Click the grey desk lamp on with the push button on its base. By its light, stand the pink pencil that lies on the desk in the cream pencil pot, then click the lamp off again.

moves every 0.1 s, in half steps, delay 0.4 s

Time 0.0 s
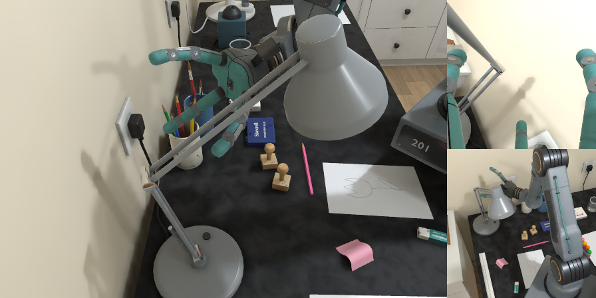C545 R484578346424507435435483574142t500418647i571541647m429541647e561501387

R500498500
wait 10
R502508504504500490500t500508500i493496500m507496500
R503518508506500479500t500512500i490494500m510494500
R506526511507502469500t500511500i490494500m510495500
R506532514508504464500t500508499i491495499m509495499
R506536514507506460500t500506500i491495500m509495500
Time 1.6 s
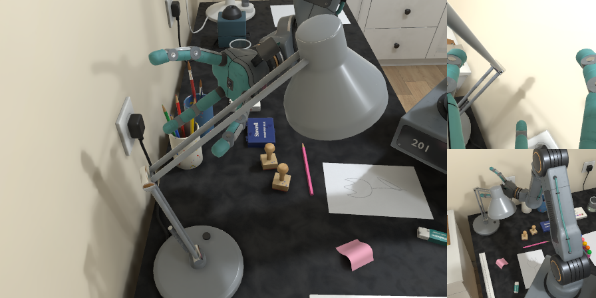C545 R484578346424507435435483574142t500418647i571541647m429541647e561501387

R505538515505506459500t500505500i491495500m509494500
R505540515504510457500t500506500i490494500m510494500
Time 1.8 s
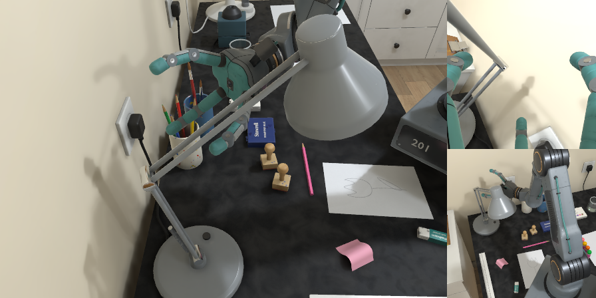C545 R484580347425513435434486574129t500428647i563536647m437536647e562500387

R504542517502512456500t500507500i490494500m510494500
R503544514500514456500t500508500i490494500m510494500
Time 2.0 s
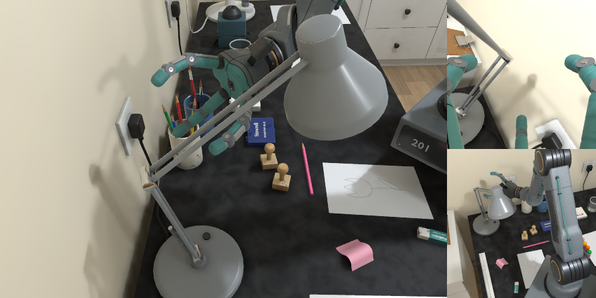C545 R484583348426522437434491574118t500432647i557533647m443533647e563498387

R503546514497516456500t500508500i490494499m510494499
R505552513494518456500t500508500i490494495m510494495
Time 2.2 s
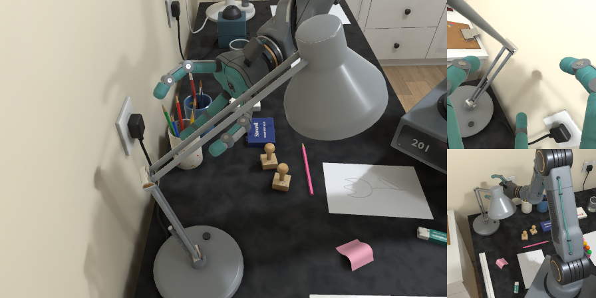C545 R485587349428532438434498575107t500435647i552530647m448530647e565497387

R503556511488520457500t500508500i490494491m510494491
R502560510486522457500t500509500i489494487m511494487
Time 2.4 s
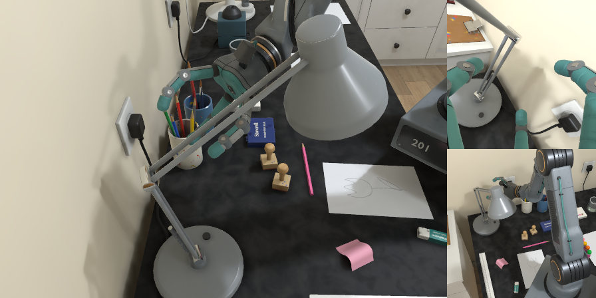C545 R485591351431541441437506578095t500440647i546526647m454526647e566496387

R503564508480524457500t500511495i490494490m510494490
R505568507476526459500t500512491i491495494m509495494
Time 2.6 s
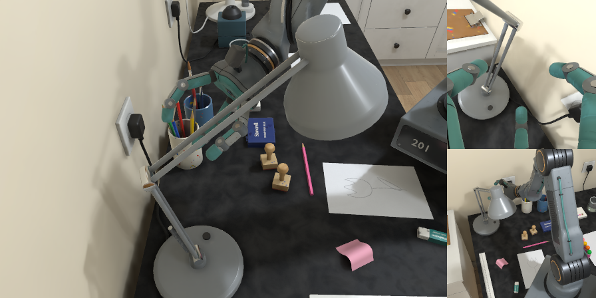C545 R486595352434549443442514580082t500445647i540523646m460523646e566496387

R507570504473528459500t500512488i497498498m503498498
R506572503472528460500t500513491i496498500m504498500
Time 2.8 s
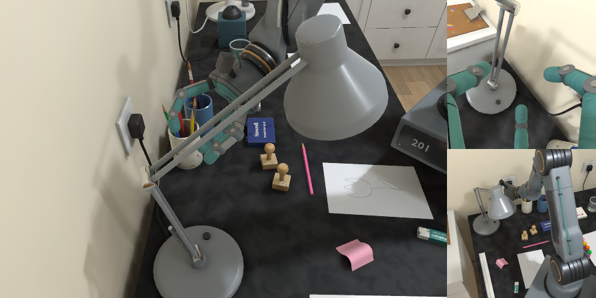C545 R486600353437555445449524583068t500450647i533519640m467519640e565497387

R504574498472528460500t500510494
R503574497470528462500t500507497
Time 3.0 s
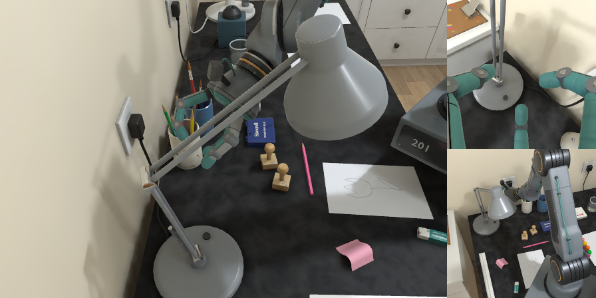C545 R486605353440559446458534584053t500457644i527515633m473515633e563499387

R503572497470528462500t500499502i497499499m503499499
R501570496473530461500t500500501i491495495m509495495
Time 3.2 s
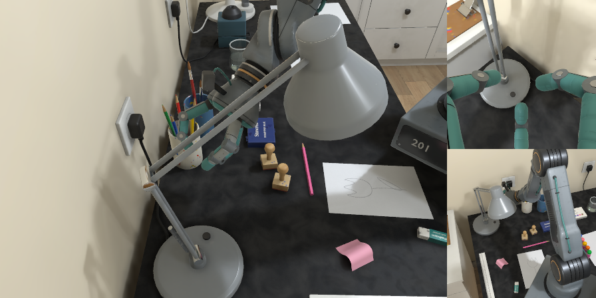C545 R487612354443562446470545584044t500465637i524514632m476514632e559502387

R501568496473530461500t500499500i500500499m500500499
R501566493473530461500t500505497i500499500m500499500
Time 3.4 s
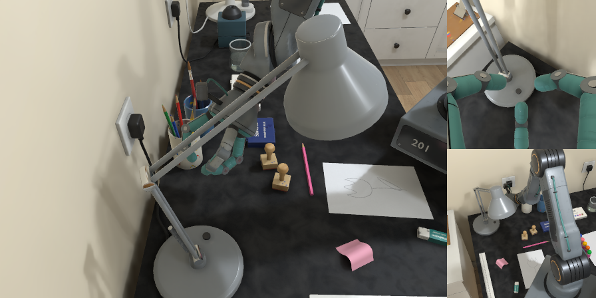C545 R487618354446564445482555582037t500472633i522513633m478513633e555506387

R501564490473532461500t500503499i505502503m495502503
R496562483474530463500
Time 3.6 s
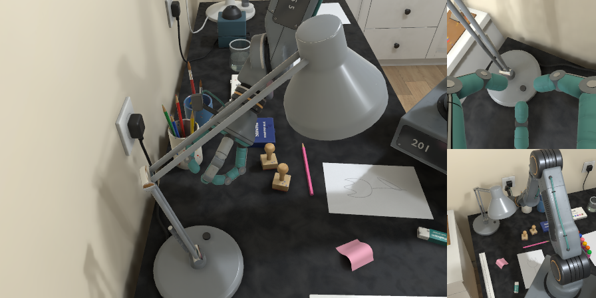C545 R487624353448565444495563577035t500472634i521512632m479512632e551510388

R492562476479526467500
R486556471485520475500i501501500m499501500
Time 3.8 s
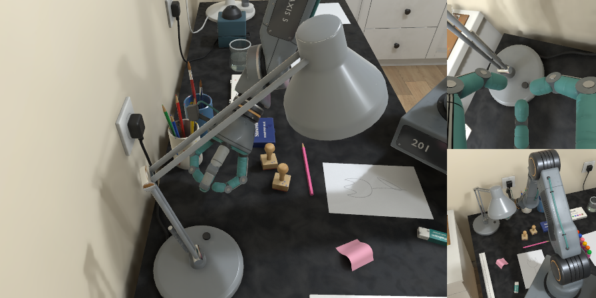C545 R487630353451566443509569572030t500472634i518511630m482511630e548514388

R482546470491514483500
R485528478
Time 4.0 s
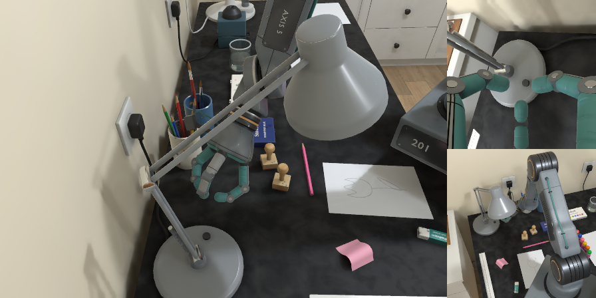C545 R487635352453567442523572565032t500475633i520511632m480511632e545518388

hold
hold
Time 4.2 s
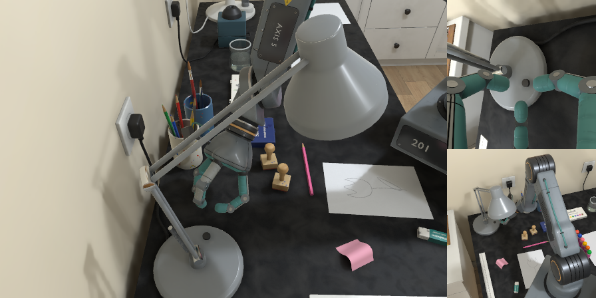C545 R486640350455568442534573558034t500475633i522512633m478512633e542523387

R501500499
hold
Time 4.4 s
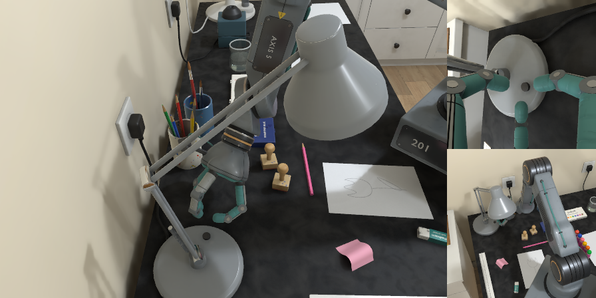C545 R485644348456568442540573555034t500475633i522512633m478512633e540527385

hold
hold
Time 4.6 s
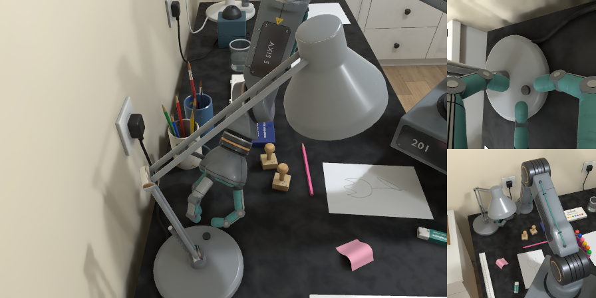C545 R484645347456568442541573555034t500475633i522512633m478512633e539529384

hold
R501496501
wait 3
R501498499t500506500i496498500m504498500
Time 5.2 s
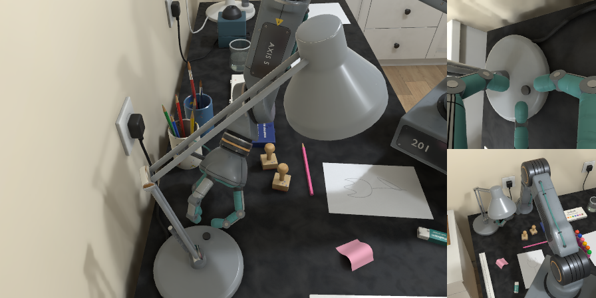C545 R484646346456568442541573555034t500475633i522512633m478512633e539529384

R501500496
R501502490i496498500m504498500
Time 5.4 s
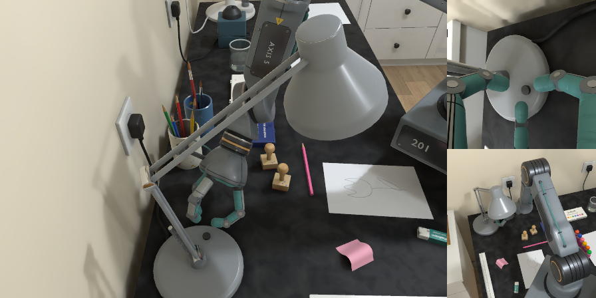C545 R484645347456568442541573555034t500475633i522512633m478512633e539529384

R501504487t500503500i496497500m504498500
R501506487t500503500i496497500m504498500
R501506487t500503500i496497500m504497500
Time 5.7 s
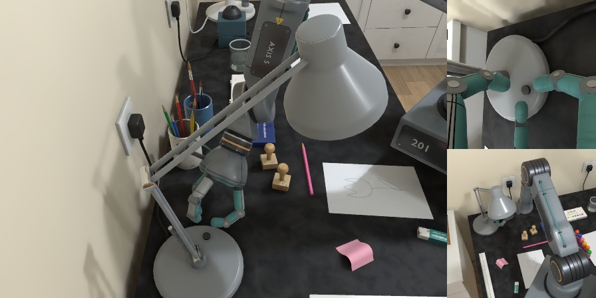C545 R484645347456568442541573555030t500478633i520512633m480512633e539528384

R502506489t500504500i495498500m504497500
R501506487t500504500i495498500m504497500
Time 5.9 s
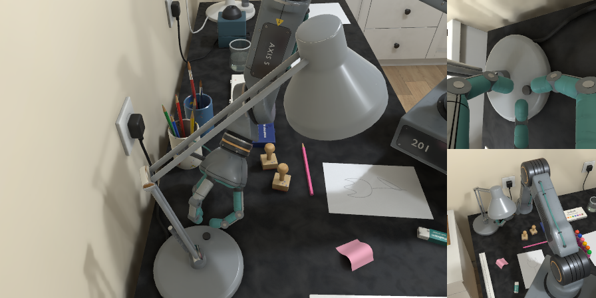C545 R484646346456568442541573555025t500481633i518510633m482510633e539529383

R500506489t500504500i495498500m505498500
R500508489t500505500i495497500m505498500
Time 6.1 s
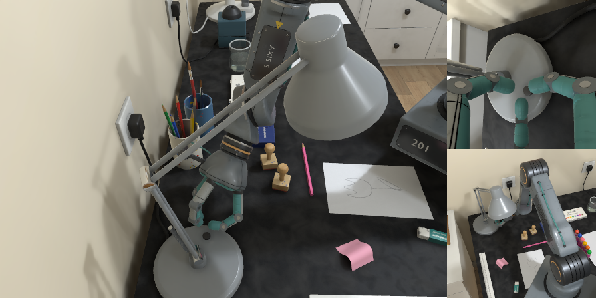C545 R484646345456568442541573555020t500482633i516509633m484509633e539529383

R501508490499500499500t500505500i496497500m505498500
R502510491t500505500i495497500m505497500
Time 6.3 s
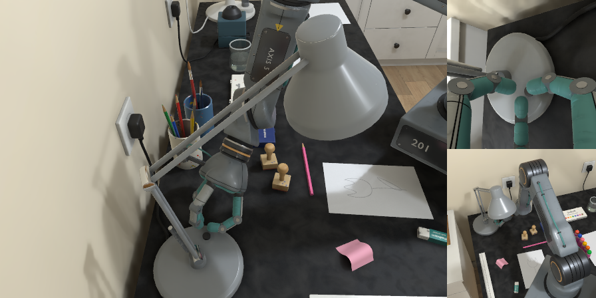C545 R484647344456568442541573555015t500485633i513507633m486507633e538530382

R503510494t500505500i495497500m505497500
R501512496t500502498i498499498m502498498
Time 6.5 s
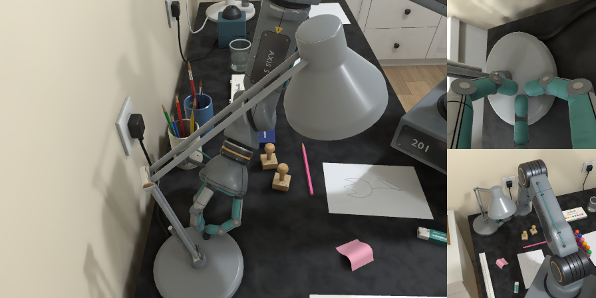C545 R484648343456568442541573555009t500487633i510506633m489506633e538530381

R501512499t500504498i496498497m504497497
R500512500t500504497i495497496
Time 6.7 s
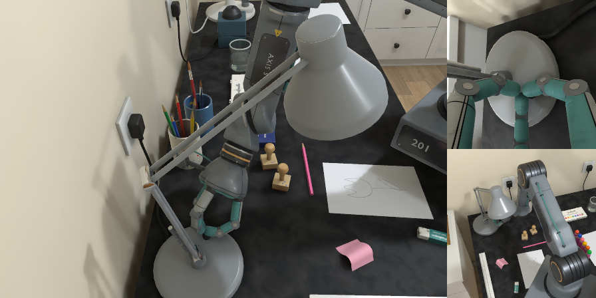C545 R484648342456568441541573554003t500491633i508504633m492505633e538531380

R500512500t500504498i495497497
R500512500
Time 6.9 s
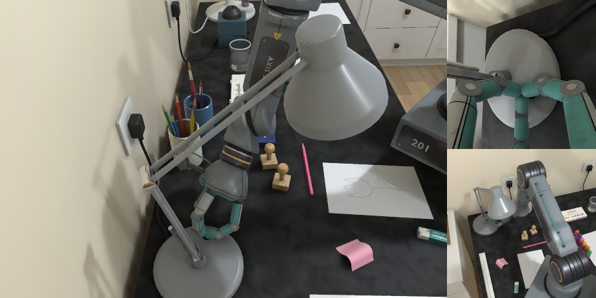C545 R484649341456568441541573554000t500492634i507504634m493504634e537532380

R500512500
R500498500m504499498
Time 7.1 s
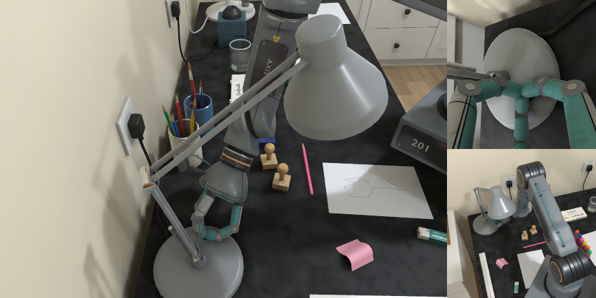C545 R484651341456568441541573554000t500492633i507504633m493504633e537533380

R501496499
Ri496499498m504500498
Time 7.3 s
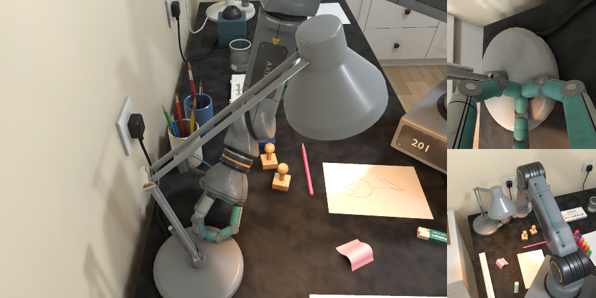C545 R484651341456568441541573554000t500492633i506504633m493503633e536534380

Rt500503498
hold
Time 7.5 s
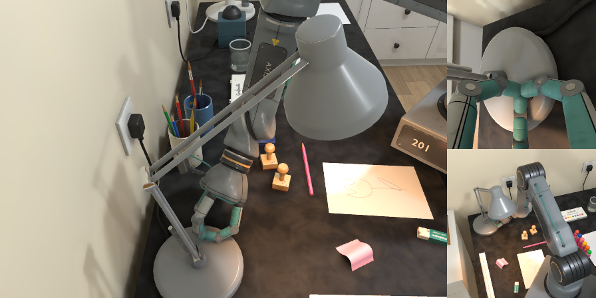C545 R484652341456568441541573554000t500492633i506502633m493502632e536534380

hold
R509480505497500497500t500502498i497499498m503500498
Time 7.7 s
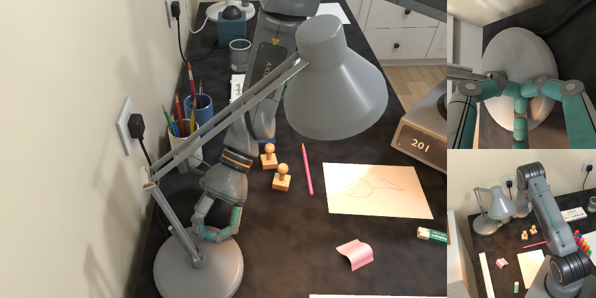C545 R484651341457568441541573554000t500492633i506503633m493503633e536534380

R520462513494502492500t500498498i501502498m498502499
R548442531483506477500t500491500i507505499m493505500
R574432547474510463500t500489501i510506500m491506500
R600430562471512449500t500491501
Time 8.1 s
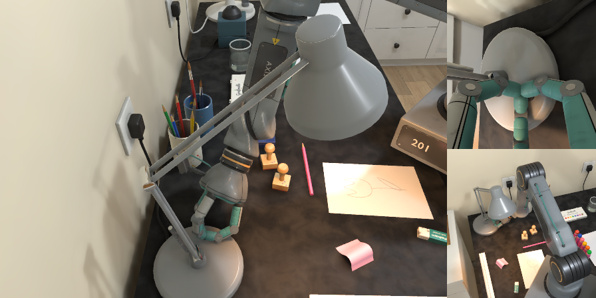C545 R484651341456568441541573554000t500492633i506503633m494503633e536534380

R613434575475512442500t500496499
R618442587479510437500t500500499i502501500m498501500
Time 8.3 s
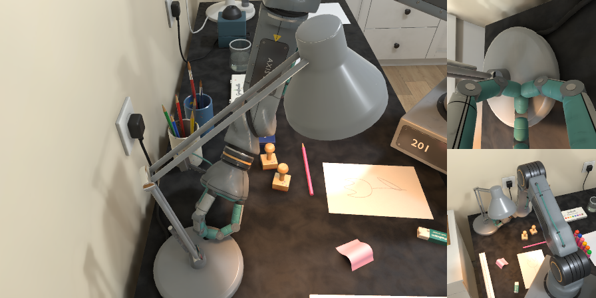C545 R486649342457568440543573553000t500492633i507504633m493504632e537532381

R619450599486510435500
R613464610493510431500
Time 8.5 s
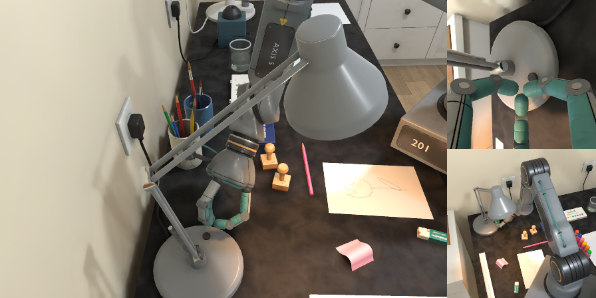C545 R491644345462568437550572547012t500485633i511507632m488507632e540527385

R608476616500510426500
R605492619514510423500
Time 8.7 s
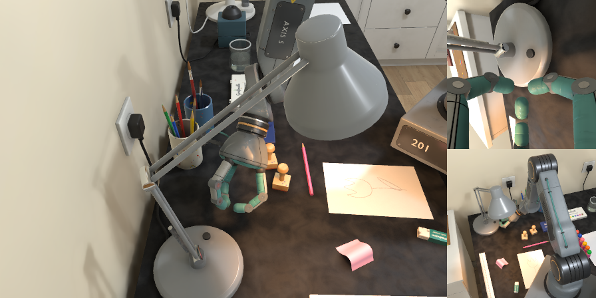C545 R500638351470568433563567540021t500481633i516509633m485509632e543521391

R602504616528508422500
R595516609547506429500
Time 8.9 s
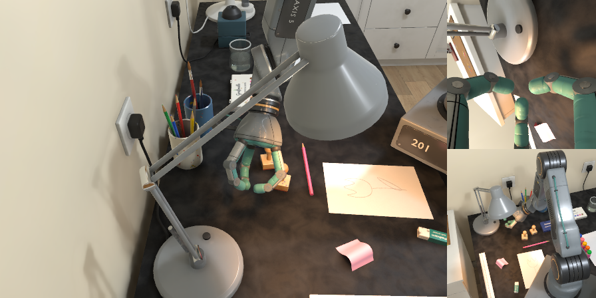C545 R510634358480569430575557534021t500481633i516510633m484509632e547516398

R585528600563506441500
R570540595575508460500
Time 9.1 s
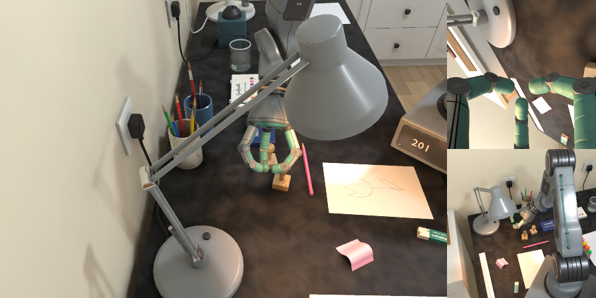C545 R519632367491571430586541531021t500482633i516510633m484509632e551513405

R559548590581512480500
R546550580579516502500
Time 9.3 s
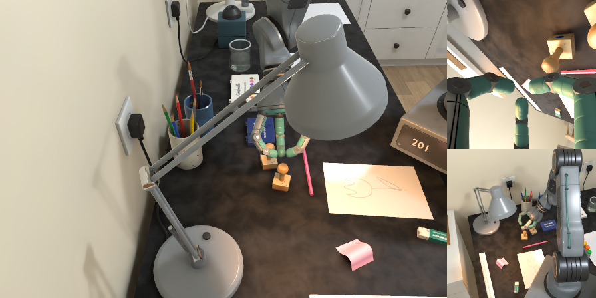C545 R528632377505575434593520530021t500482633i516510633m484509632e553512409

R532550568572520520500
R520548546557522533500
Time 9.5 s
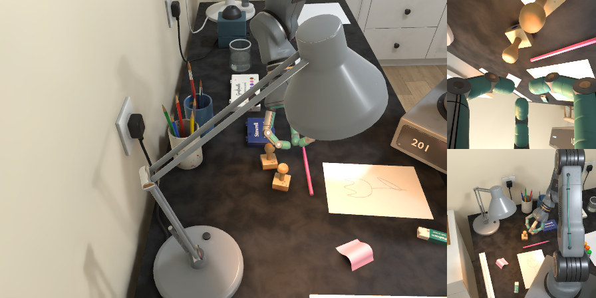C545 R536634386519582445595498530021t500482633i516510633m484509632e554511410

R511550526540520537500
R505550510524514533500
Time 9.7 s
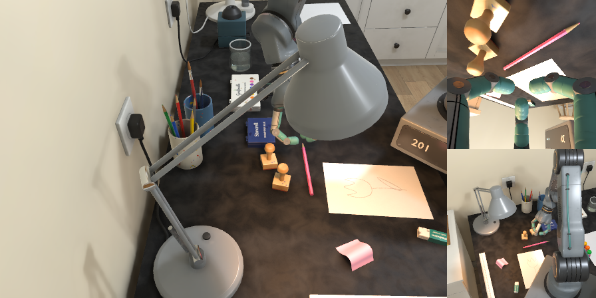C545 R542638394525590464595483525021t500482633i516510633m484509632e555509408

R503550500514510524500
R500536497
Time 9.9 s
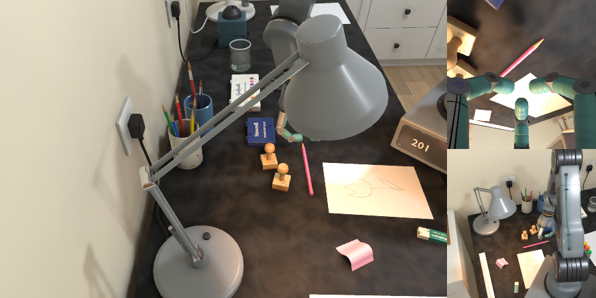C545 R545643401521596483597482517021t500482633i516510633m484509632e556508405

hold
R501506499500500503500
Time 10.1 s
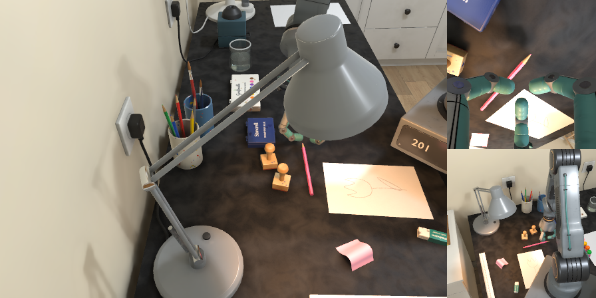C545 R546647404510599495599490509021t500482633i516510633m484509632e555508403

hold
hold
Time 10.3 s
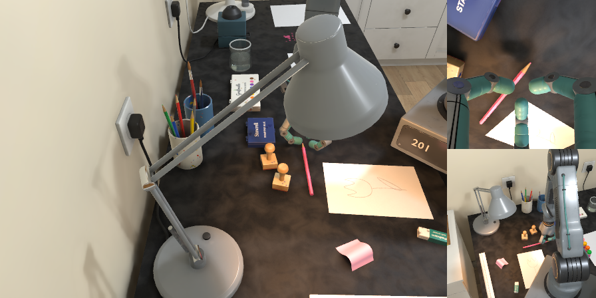C545 R546651405502600499600498505021t500482633i516510633m484509632e553510403

hold
hold
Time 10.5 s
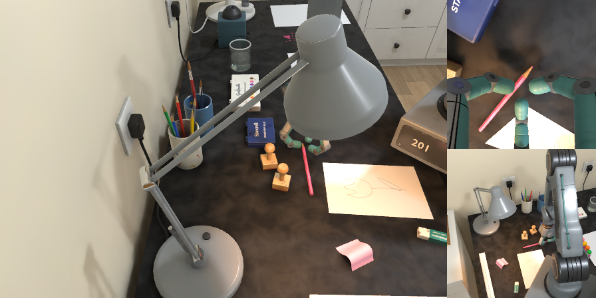C545 R546654404500600500600500504021t500482633i516510633m484509632e551512403

hold
R501500501500502500500
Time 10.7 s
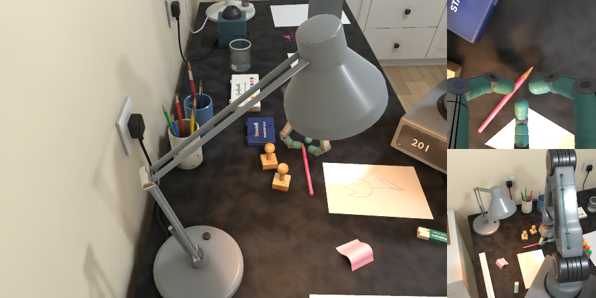C545 R546654404500600500600500504021t500482633i516510633m484509632e551513403

R501504501500504500500
R501508501500506500500
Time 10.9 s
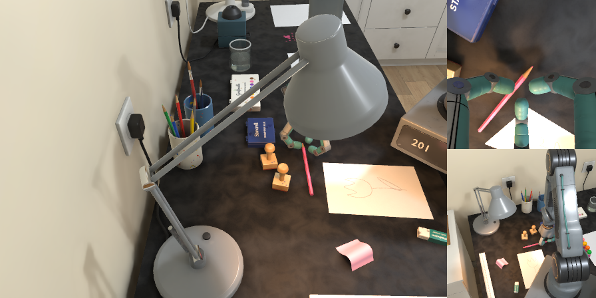C545 R546654404500600500600500504021t500482633i516510633m484509632e551513403

R500510500
R500512500500504500500
R500512500
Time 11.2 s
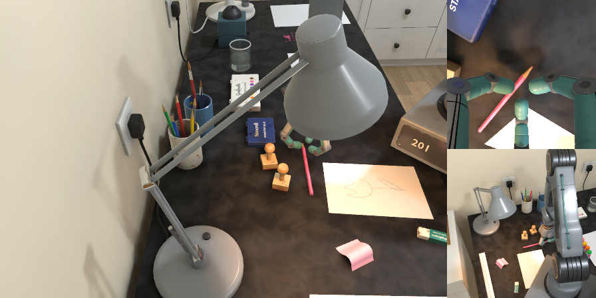C545 R546654404500600500600500504021t500482633i516510633m484509632e551513403

R500512500500502500500
R500512500
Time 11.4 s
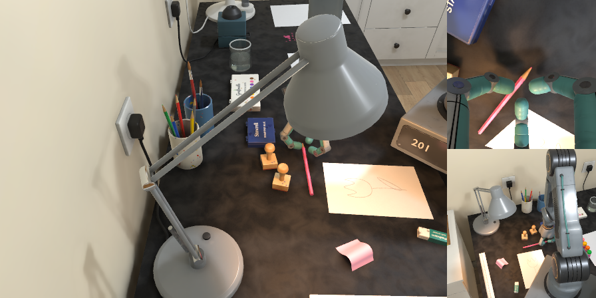C545 R546655404500600500600500502021t500482633i516510633m484509632e551513403

R500512500
R500512500
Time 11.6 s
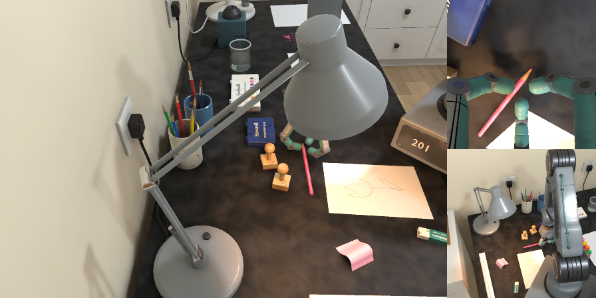C545 R546656404500600500600500501021t500482633i516510633m484509632e550514404

R500510500
R500510500
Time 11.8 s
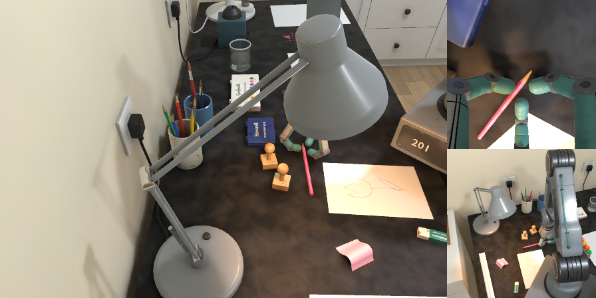C545 R546657405500600500600500501021t500482633i516510633m484509632e549515404

R500498500
Rm500500501
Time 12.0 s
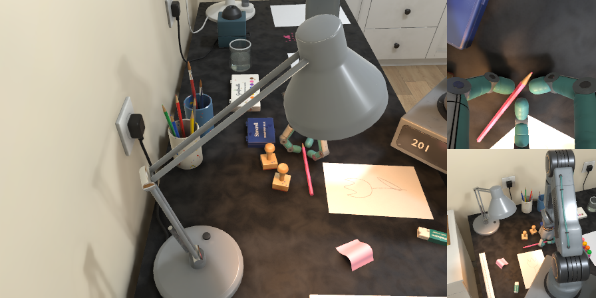C545 R546658405500600500600500500021t500482633i516510633m484509632e548516404

Rt500499501
hold
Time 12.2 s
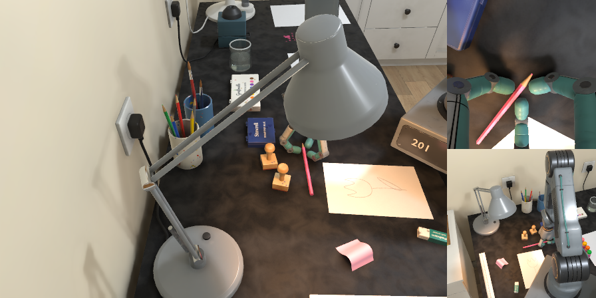C545 R546659405500600500600500500021t500482632i516510632m484509632e548517404

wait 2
R501500499t500505500i496497500m504497500
hold
R501502499t500505500i496497500m504497500
R500504500t500504500i496498500m505498500
R500504500t500504500i496498500m504498500
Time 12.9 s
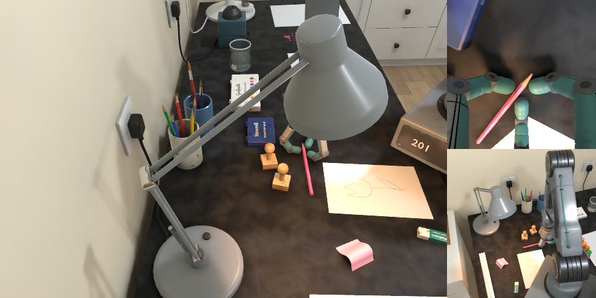C545 R546658405500600500600500500021t500482633i516510632m484509633e548517404

Rt500499500i500501500m504498500
Ri501500500m504497500
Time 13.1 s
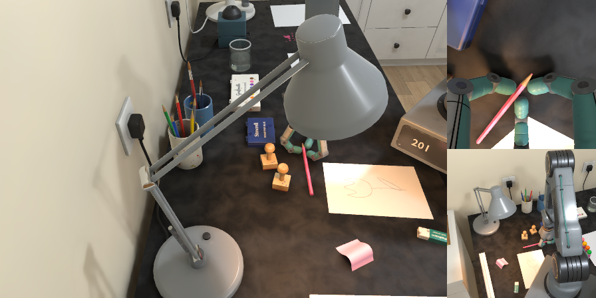C545 R546659405500600500600500500015t500485633i514508633m486508633e548517404

Rm504497500
Rm504497500
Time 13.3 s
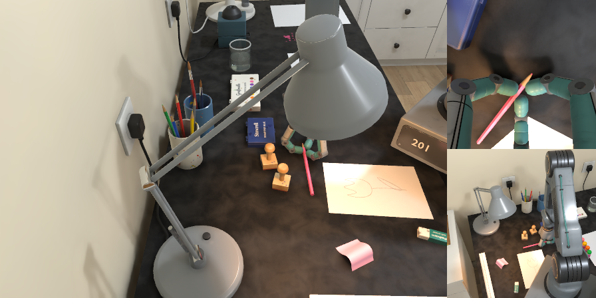C545 R546659405500600500600500500011t500487633i512507632m488507632e548517404

Rm504497500
R500502500t500501500i499500500m500499500
